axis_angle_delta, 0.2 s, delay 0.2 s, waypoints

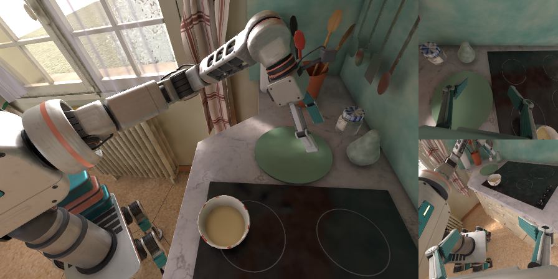R 436 -60 285, -14 74 -66, 99 10 -10, 144. L 471 792 171, 51 17 -84, 45 -89 9, 106. Camera 636 416 556, -63 30 -71, 58 80 -17

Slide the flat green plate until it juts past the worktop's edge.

right position: 0.0 0.0 0.0; rotation: -0.49 0.61 0.62 0.1; gripper: 14.4
left position: 2.6 10.4 -8.0; rotation: -0.04 0.66 0.75 12.1
